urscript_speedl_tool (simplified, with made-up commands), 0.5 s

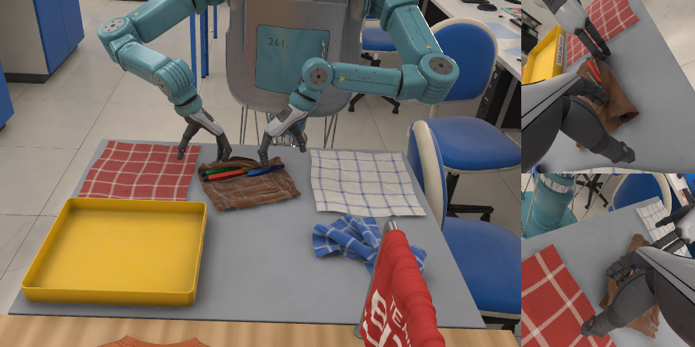R -119 648 1015, -22 97 -13, 94 24 23, 86, tips 15 -4 124, 21 97 126, 4 97 126. L 91 638 1028, 21 98 5, 90 -21 38, 86, tips 15 4 124, 21 -97 125, 4 -98 126. Base. Camera 685, 3 56 83, 100 -5 0

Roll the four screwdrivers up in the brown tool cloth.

right: speedl(in_tool([-0.032, -0.009, -0.018, 0.00, 0.12, -0.03]), a=5)
right: rq_move(28)
right: set_thumb([0.000, 0.000, 0.000])
right: set_index([0.000, 0.000, 0.000])
right: set_middle([0.000, 0.000, 0.000])
left: speedl(in_tool([0.000, 0.000, 0.000, 0.00, 0.00, 0.00]), a=5)
left: rq_move(27)
left: set_thumb([0.000, 0.000, 0.000])
left: set_index([0.000, 0.000, 0.000])
left: set_middle([0.000, 0.000, 0.000])
set_base([0.000, 0.000, 0.000])
